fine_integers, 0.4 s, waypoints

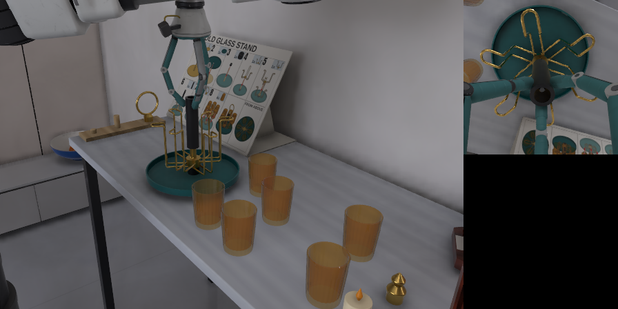R 427 -276 192, 2 2 -100, 64 77 2, 22, tips 0 -16 199, 15 10 199, -16 10 199. Base. Camera -396 -708 482, 84 34 -41, 38 -92 1
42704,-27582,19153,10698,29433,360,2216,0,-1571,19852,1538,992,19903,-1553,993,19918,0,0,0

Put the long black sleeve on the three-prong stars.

42728,-27577,16376,10694,29407,385,770,0,143,19253,-1034,-438,18807,1029,-600,18734,4,9,0
